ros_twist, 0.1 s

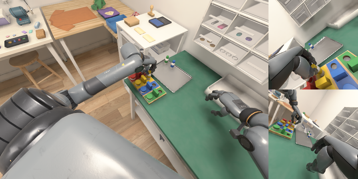R 495 -144 136, 24 20 -95, 73 60 32, 44, tips 17 17 124, 26 77 125, 6 77 125, -15 77 121. L 566 208 93, 9 -5 -99, -92 39 -10, 10, tips 17 -34 124, 25 -61 124, 6 -60 124, -14 -43 56. Base. Camera 111 37 610, 48 29 -83, 52 -85 0

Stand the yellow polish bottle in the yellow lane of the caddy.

right_twist: {linear: {x: 0.000, y: 0.000, z: 0.000}, angular: {x: 0.00, y: 0.00, z: 0.00}}
right_gripper: {position: 0.044}
right_thumb: {thumb_x: 0.000, thumb_y: 0.000, thumb_z: 0.000}
right_index: {index_x: 0.000, index_y: 0.000, index_z: 0.000}
right_middle: {middle_x: 0.000, middle_y: 0.000, middle_z: 0.000}
right_ring: {ring_x: 0.000, ring_y: 0.000, ring_z: 0.000}
left_twist: {linear: {x: 0.002, y: -0.002, z: -0.014}, angular: {x: 0.00, y: 0.00, z: 0.00}}
left_gripper: {position: 0.000}
left_thumb: {thumb_x: 0.000, thumb_y: 0.000, thumb_z: 0.000}
left_index: {index_x: 0.000, index_y: 0.000, index_z: 0.000}
left_middle: {middle_x: 0.000, middle_y: 0.000, middle_z: 0.000}
left_ring: {ring_x: 0.000, ring_y: 0.000, ring_z: 0.000}
cmd_vel: {linear: {x: 0.000, y: 0.000}, angular: {z: 0.00}}
